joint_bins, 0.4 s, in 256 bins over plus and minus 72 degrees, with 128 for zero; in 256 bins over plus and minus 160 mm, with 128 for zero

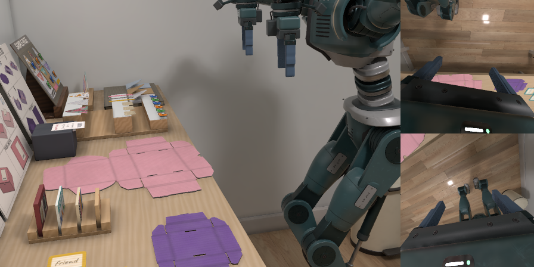R joints 103 11 -81 103 -75 98 -86, 351 28 248, 0 0 -100, 0 -100 0, 110. L joints 18 103 1 131 112 -96 40, 286 353 243, 0 0 -100, 0 100 0, 110. Torso joints 414. Base. Camera 475 1513 451, 2 -95 -30, -100 -1 -5

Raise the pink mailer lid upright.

128 128 128 128 128 128 128 255 129 128 128 128 128 128 128 255 128 167 167 131
